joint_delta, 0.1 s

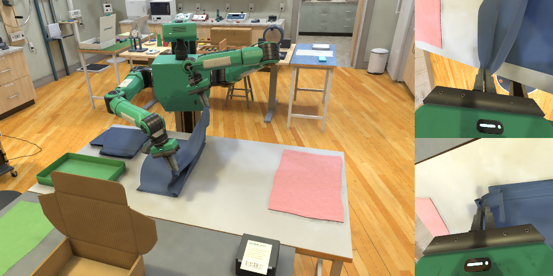R joints 91 6 -86 47 -80 76 -125, 787 25 124, 9 35 -93, -25 -90 -36, 6. L joints 123 31 -96 129 114 -102 78, 384 145 239, 10 34 -93, -26 -90 -36, 4. Torso joints 529. Base. Camera 1886 219 854, -88 -4 -47, -3 100 -3

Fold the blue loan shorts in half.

R509485499480501512497501 L532516486493518508470496 T499 B500500500
